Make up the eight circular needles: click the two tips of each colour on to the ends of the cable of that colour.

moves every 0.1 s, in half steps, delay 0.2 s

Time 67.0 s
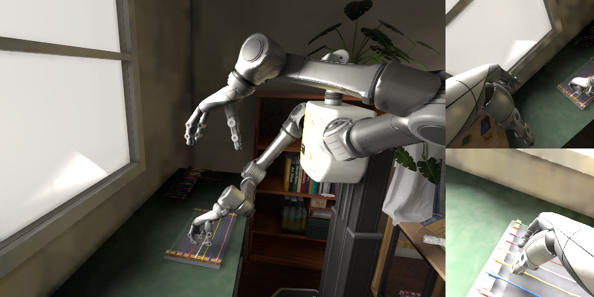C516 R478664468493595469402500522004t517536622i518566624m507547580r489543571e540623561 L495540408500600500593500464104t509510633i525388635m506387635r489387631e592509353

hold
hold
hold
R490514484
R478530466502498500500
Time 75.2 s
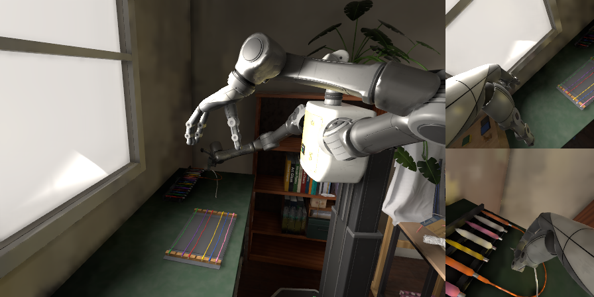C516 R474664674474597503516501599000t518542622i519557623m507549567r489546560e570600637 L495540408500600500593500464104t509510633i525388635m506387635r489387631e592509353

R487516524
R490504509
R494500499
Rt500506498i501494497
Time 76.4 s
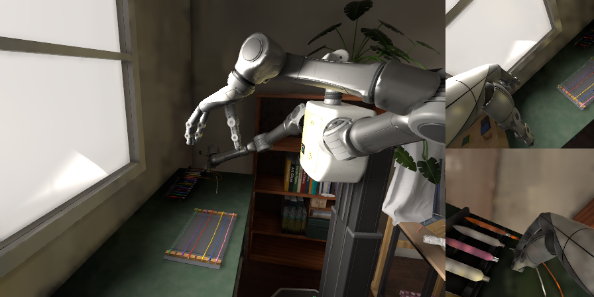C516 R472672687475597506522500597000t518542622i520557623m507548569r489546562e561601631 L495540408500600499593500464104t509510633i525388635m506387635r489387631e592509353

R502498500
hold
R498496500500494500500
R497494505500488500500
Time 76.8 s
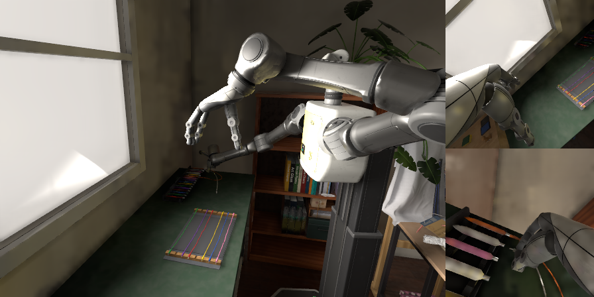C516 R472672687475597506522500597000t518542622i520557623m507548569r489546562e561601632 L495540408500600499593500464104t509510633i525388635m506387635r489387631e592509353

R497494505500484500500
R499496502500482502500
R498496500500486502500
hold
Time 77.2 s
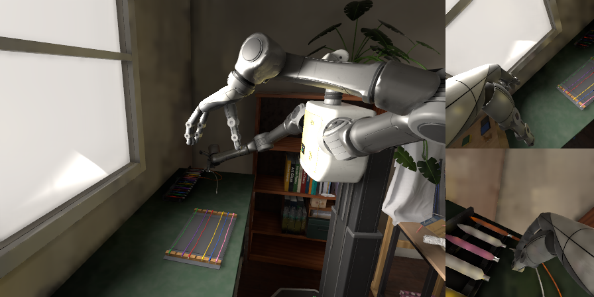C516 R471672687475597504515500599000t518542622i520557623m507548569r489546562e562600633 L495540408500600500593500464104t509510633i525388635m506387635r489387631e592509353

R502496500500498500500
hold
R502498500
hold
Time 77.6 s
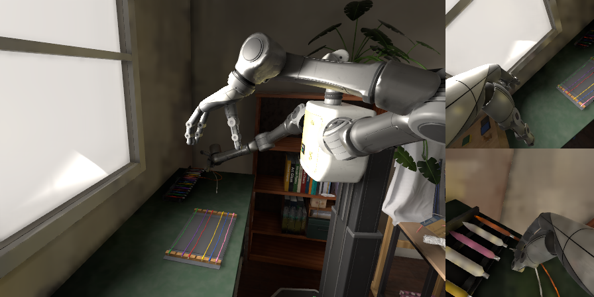C516 R471671687474597502508500600000t518542622i520557623m507548569r489546562e564599634 L495540408500600499593500464104t509510633i525388635m506387635r489387631e592509353

hold
R496498501
R492498502
R492498500
R494498501
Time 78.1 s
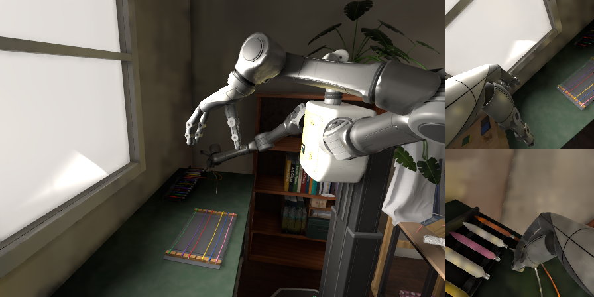C516 R470672688474597502508500600000t518542622i520557623m507548569r489546562e563600633 L495540408500600499593500464104t509510633i525388635m506387635r489387631e592509353

hold
hold
hold
R498498499t501508497i501493496m500500501r500499500
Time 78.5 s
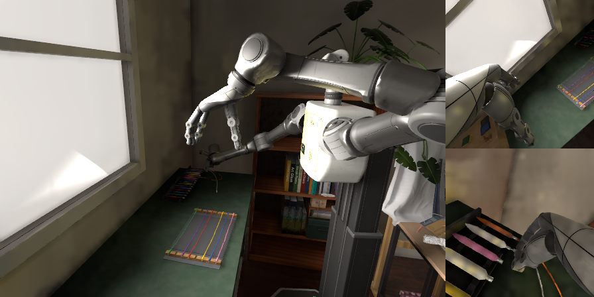C516 R469672688474597502508500600000t518542622i520557623m507548569r489546562e561599632 L495540408500600500593500464104t509510633i525388635m506387635r489387631e592509353

R496498499t501513495i502489493
Rt502516493i503486491m500500499r500500499
Rt502519492i504483489
Rt502522490i504480487m500501498r500501498
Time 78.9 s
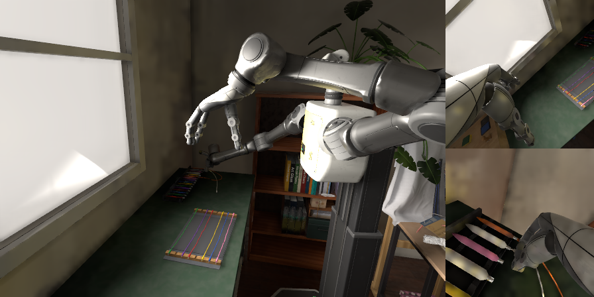C516 R468672688474597502508500600000t518542622i519557623m507548570r489545562e561600632 L495540408500600499593500464104t509510633i525388635m506387635r489387631e592509353

Rt503525488i505478484
Rt503529484i506474480
R496496501t504529483i506473478
R492496500t504529483
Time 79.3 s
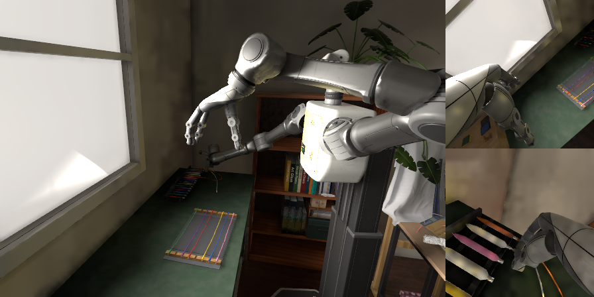C516 R468672688474597502508500600000t518543622i520557623m507549568r489546560e561600632 L495540408500600500593500464104t509510633i525388635m506387635r489387631e592509353

R488496501t504529483
R484496500t504530483i506473479
R482498500t504530483
R480498501t504530483
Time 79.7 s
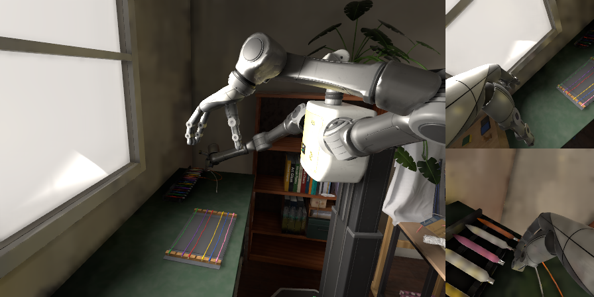C516 R468671689475597502509500600000t518542622i520557623m507549568r489546560e559599631 L495540408500600500593500464104t509510633i525388635m506387635r489387631e592509353

Rt504529483
R481498498t504530484
Rt504529484
Rt504530484
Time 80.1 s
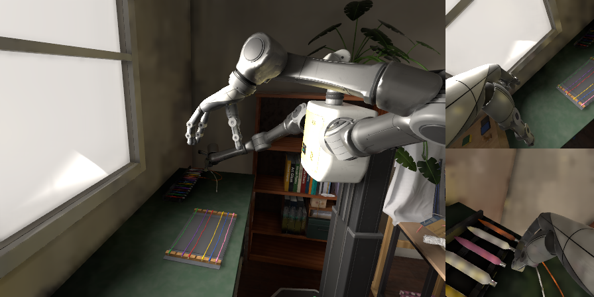C516 R467671689475597503509500600000t518542622i520556623m507549568r489546560e557599630 L496540408500600500593500464104t509510633i525388635m506387635r489387631e592509353

R489498498t504530484
R497498497t504530484
R507498496t503523489i505480486
R508498498t501508497i502492496
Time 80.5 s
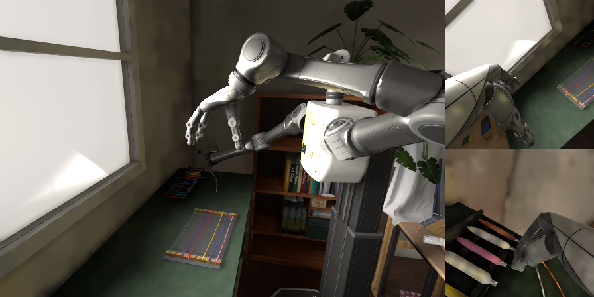C516 R467671689474597503509500600000t518543622i520557623m507549568r489546560e557599630 L495540408500600500593500464104t509510633i525388635m506387635r489387631e592509353

Rt500499500i500500499
hold
Rt500499499i500501499
Rt500499499i500501500
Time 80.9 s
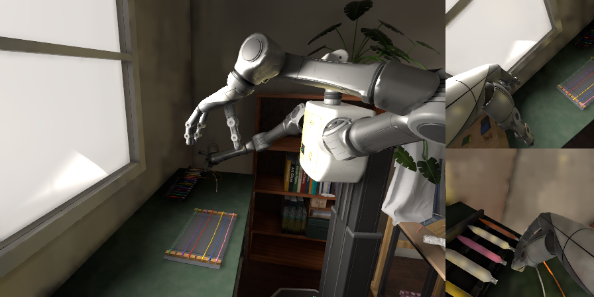C516 R467671688474597502508500600000t518542623i520557623m507549568r489546560e559599631 L495540408500600499593500464104t509510633i525388635m506387635r489387631e592509353

Rt499497499i499503500
Rt499494500i499507500m500499504r500499503
Ri499506501m500499506r500498506
Rt499498501m500500506r500497507
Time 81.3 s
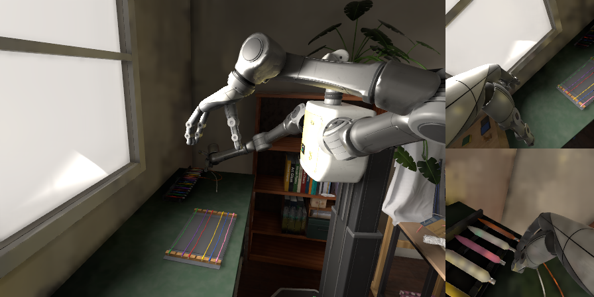C516 R467671688474597502508500600000t518539622i519560623m507549568r489546560e560599632 L495540408500600499593500464104t509510633i525388635m506387635r489387631e592509353

R504496499m499500507r500498507
R502486500i500501500m499500502
R503476497m500500502r500500503
R509472494m500499503
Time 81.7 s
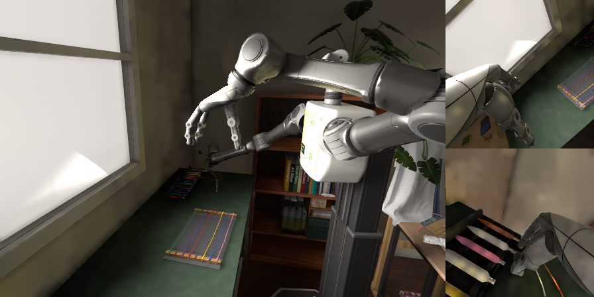C516 R467671688474597502508500600004t517536623i519565624m507548576r489543569e560599632 L495540408500600499593500464104t509510633i525388635m506387635r489387631e592509353

R516472488500496500500e526486525
R525470474499478502500m500500502
R534468453499458502500m500500501
R539472438499446502500
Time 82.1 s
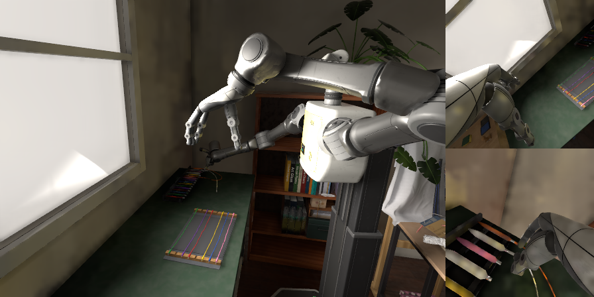C516 R469665686474596502505500600004t517536623i519566624m507546579r489543571e564597635 L495540408500600500593500464104t509510633i525388635m506387635r489387631e592509353

R540480425499440502500m500500501
R536486418499436502500e578456535
R534492416497436503500e563454531
R532496415497436503500e551456525
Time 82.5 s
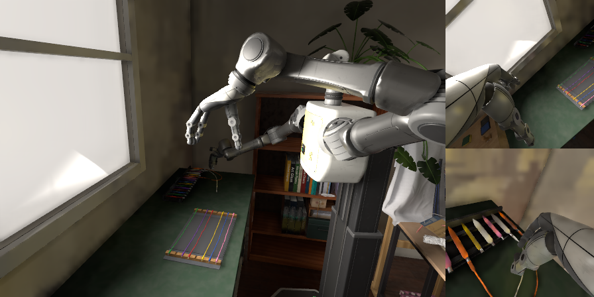C516 R477660672474596491465499594004t517536623i519566624m507547580r489543571e584591645 L495540409500600500593500464104t509510633i525388635m506387635r489387631e592509353

R530500415497436503500e537458520
R528502416495438503500e522456517
R528504416495438503500
R528506416496436501500
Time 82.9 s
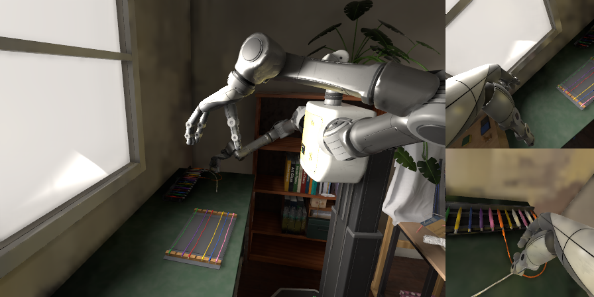C516 R484660653480596479426499568004t517536623i519566624m507547580r489543571e595582651 L495540408500600500593500464104t509510633i525388635m506387635r489387631e592510353

R528512418496438501500
R524514427496450501500
R523514439496464501500
R518512455496480501500
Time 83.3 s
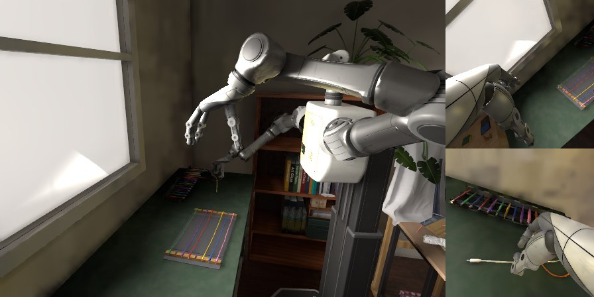C516 R490663635491595470404500529004t517536623i519566624m507547580r489543571e596573654 L495540408500600499593500464104t509510633i525388635m506387635r489387631e592510353

R513510468
R508506482
hold
hold
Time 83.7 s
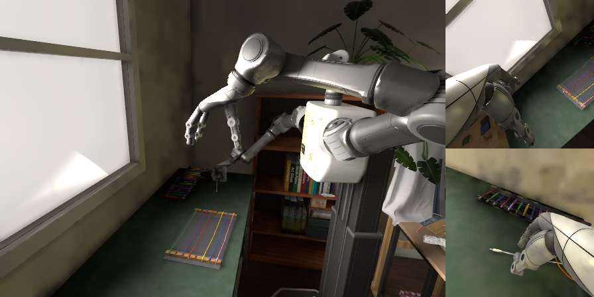C516 R493665626494594468401500517004t517536623i519566624m507547580r489543571e595573654 L495540408500600499593500464104t509510633i525388635m506387635r489387631e592510353

hold
R494510481502492500500
R488524464502486500500
R482528457502484500500
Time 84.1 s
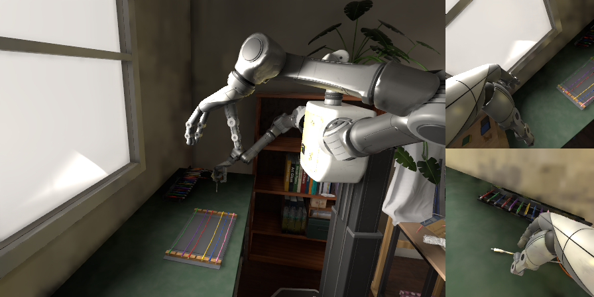C516 R493666625494595468401500516004t517536623i519566624m507547580r489543571e595573654 L495540408500600499593500464104t509510633i525388635m506387635r489387631e592510353

R484528458502484500500
R490524467502484501500
R499522480502484501500
R502518491502490500500
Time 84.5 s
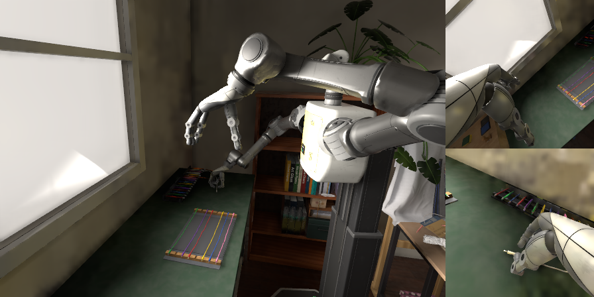C516 R489673616499595469400500504004t517536623i519566624m507547580r489543571e588577652 L495540408500600499593500464104t509510633i525388635m506387635r489387631e592510353

R503514497
hold
R502502500
Rt500502500i500498500
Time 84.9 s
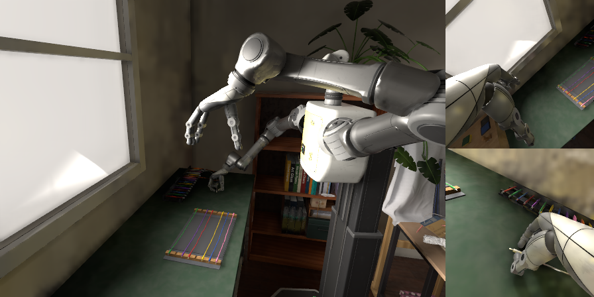C516 R489676614501595470400500498004t517536622i519566624m507547580r489543571e584579651 L495540408500600499593500464104t509510633i525388635m506387635r489387631e592510353

Rt501505500i500495500
hold
Rt501505500i500496500
Rt501505500i501496500
Ri501496500
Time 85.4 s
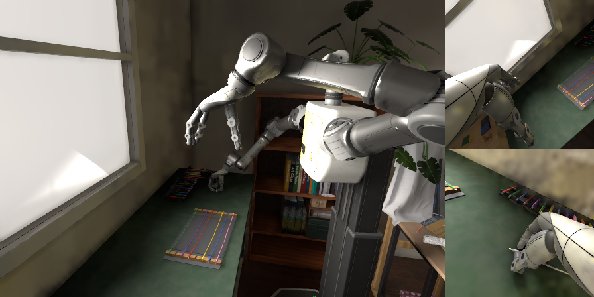C516 R489676614501595470400500498000t518540622i519562623m507547580r489543571e584579651 L495540408500600500593500464104t509510633i525388635m506387635r489387631e592510353

Rt500499500i500498500
Rt500503499i500498499m500500499
R504500499t500505498i500496498m500500497r500501498
R504494499r500500497
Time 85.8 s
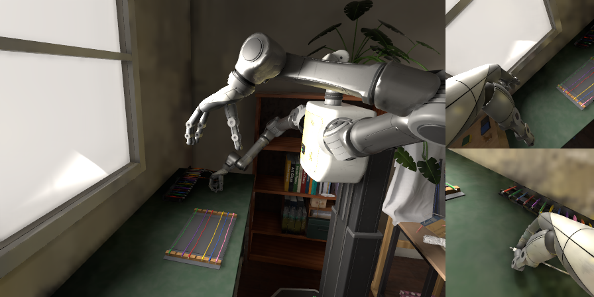C516 R489676614501595470400500498000t518543622i520559624m507547580r489543571e584579651 L495540408500600500593500464104t509510633i525388635m506387635r489387631e592510353

R502484500m500500497r500500497
R502474500t501505498i501496498m500500497r500500497
R502470500m500500497r500500497
R502480501t500504499m500500497r500500497
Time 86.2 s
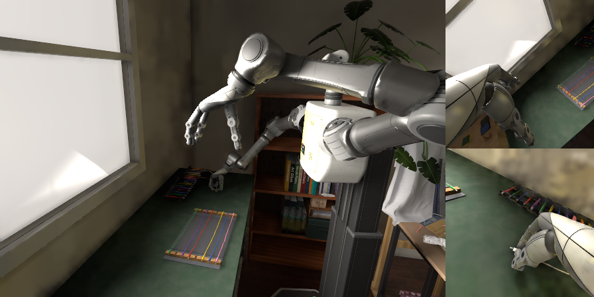C516 R489675614501595470400500498000t519544622i519559623m507547577r489544568e584578651 L495540408500600499593500464104t509510633i525388635m506387635r489387631e592510353

R502492500i500497499m500500497r500501497
Rm500500497
Rt500505498i500496498m500501498
R502496501
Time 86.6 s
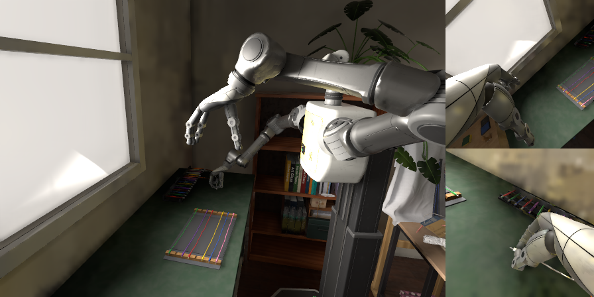C516 R489671614501595470400500498000t519544622i519559623m507547573r489544564e584575652 L495540408500600499593500464104t509510633i525388635m506387635r489387631e592510353

R506482515500504500500
R507470529500514500500
R510466543500530500500
R510466553502546500500i501495498m500500499r500501499
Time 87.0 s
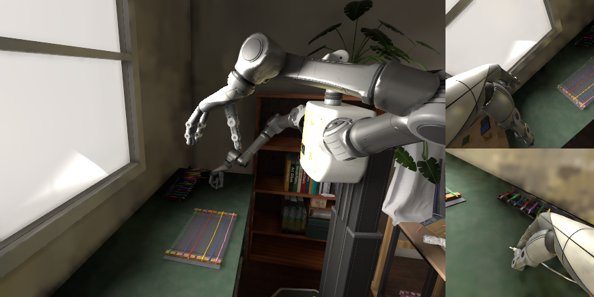C516 R490670616500595470400500499000t519544622i519559623m507548571r489545563e585573653 L495540408500600500593500464104t509510633i525388635m506387635r489387631e592510353

R511470565502556500500
R510476572502562501500t500506498i501494498m500500498r500501499e552532492
R507484576502564501500t501507497i501493497r500501498
R503490577502564500500t501508496m500501498
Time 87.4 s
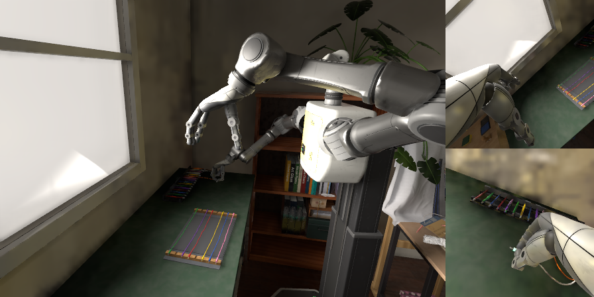C516 R491663627492596472405501530000t519544622i519559623m507548570r489546563e597576653 L495540408500600500593500464104t509510633i525388635m506387635r489387631e592510353

R501498578502564500500t501510496i502492496
R499504576504564499500t501511495i502491495
R494512573503566497500t501510495
R488518571501566498500t501510496e461554472
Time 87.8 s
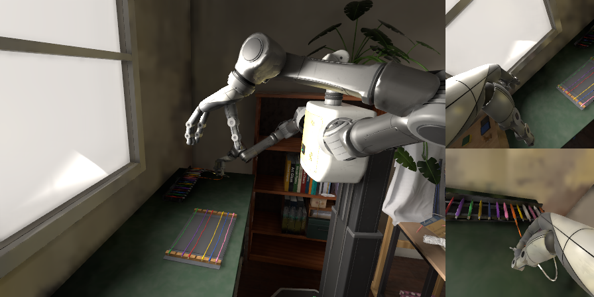C516 R491660645480596479429500571000t519544622i519559624m507549568r489547561e603583650 L495540408500600500593500464104t509510633i525388635m506387635r489387631e592510353

R476526565502564500500t501510496e441558466
R466532557503564497500e420564457
R453536544501564498500e399566445
R442532532501562498500e383556437
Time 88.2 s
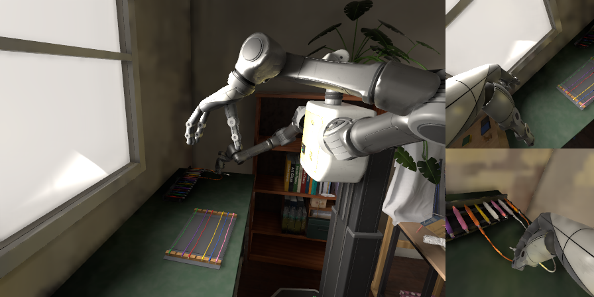C516 R488664661474596491470501596000t519544623i520559624m507549568r489547561e596595645 L495540408500600499593500464104t509510633i525388635m506387635r489387631e592509353

R441522520503550497500e384536441
R443508513504536499500
R453498509502520500500
R466496504
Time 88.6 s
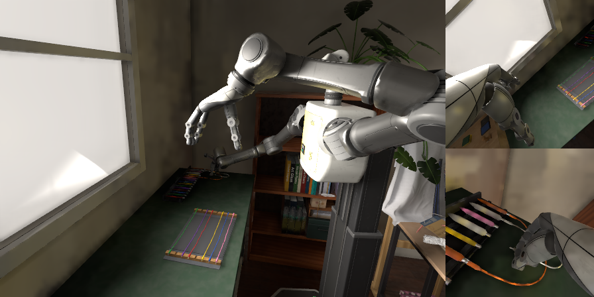C516 R477672670474597503514501599000t519544623i520559624m507549568r489547561e574606633 L495540408500600499593500464104t509510633i525388635m506387635r489387631e592509353

R484496502t501509496i501492496
Rt501508497i501493497r500500499
Rt500505498i500496498
Rm500499501r500500501
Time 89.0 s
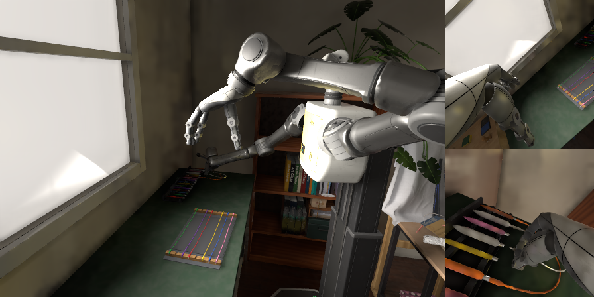C516 R469672671475597505522500597000t519544623i520559624m507549568r489547561e563606628 L495540408500600499593500464104t509510633i525388635m506387635r489387631e592509353

R500498498r500499502
R494498499m500499502
R491498498
R493498497
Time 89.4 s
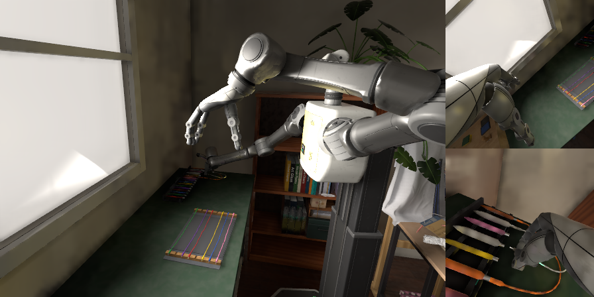C516 R469671671475597506522500598000t519544623i519559624m507548569r489546561e563606628 L495540408500600499593500464104t509510633i525388635m506387635r489387631e592509353

R496498499
hold
hold
hold
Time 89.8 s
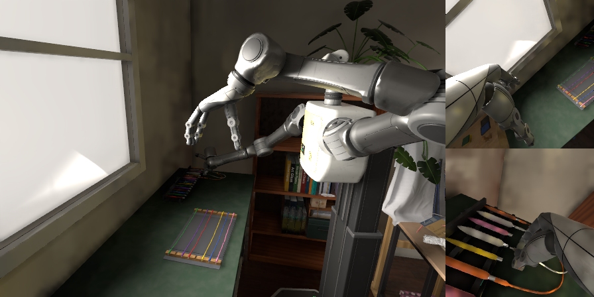C516 R467672671475597506522500597000t519544623i519559624m507548570r489546562e561606627 L495540408500600500593500464104t509510633i525388635m506387635r489387631e592509353

R500496500
R498496500
R494498501
R494498501
hold
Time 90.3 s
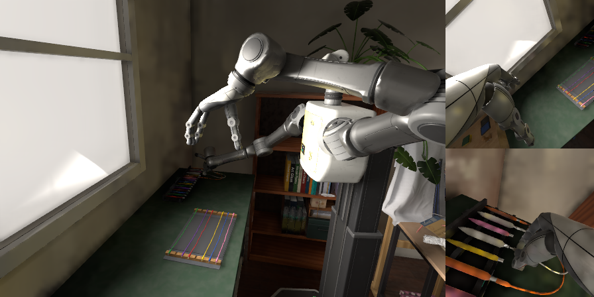C516 R466671671475597506522500597000t519544623i519559624m507548570r489546562e560606627 L495540408500600499593500464104t509510633i525388635m506387635r489387631e592509353

R500498500
hold
hold
Rt501510495i502490495r500500501
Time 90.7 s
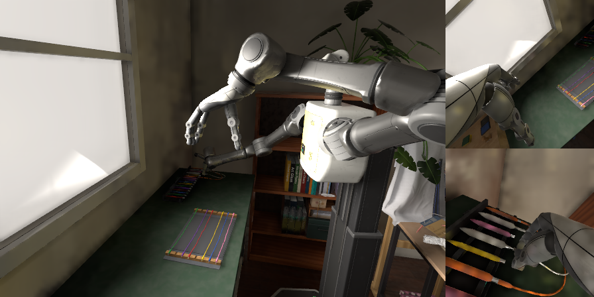C516 R466671671475597506522500597000t519544623i519559624m507548570r489546562e559606626 L495540408500600500593500464104t509510633i525388635m506387635r489387631e592509353

R498498499t502518491i504484490
R496498499t503526485i505476483
R494498501t504529483i506474480m500501499r500501499
R490498502t504530482i507472479r500501498
R488496501t504531482m500501498
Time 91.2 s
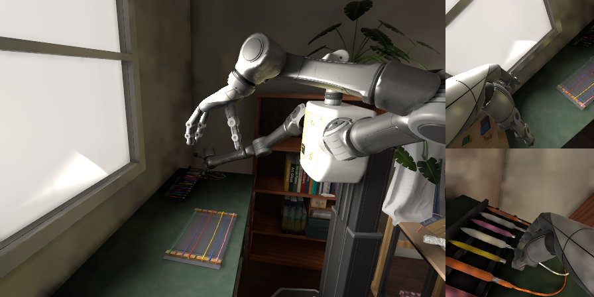C516 R465671671475597506522500597000t519544623i519559624m507548570r489546563e558606626 L495540408500600500593500464104t509510633i525388635m506387635r489387631e592509353

R488496501t504531482
R486498501t504530481
R486500501t504530481r500500499
R486498501t504530481
